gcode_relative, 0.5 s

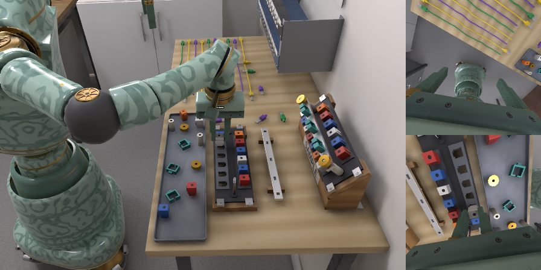R 548 -378 69, -1 0 -100, -96 29 1, 22. L 457 49 227, 0 0 -100, 0 -100 0, 110. Camera 360 -968 625, 18 72 -67, 96 -27 -4

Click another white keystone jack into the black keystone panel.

T1 G91 G1 X2.6 Y2.6 Z-6.3 A-0.1 B0.0 C0.8 S0.4
T2 G91 G1 X0.1 Y0.0 Z0.0
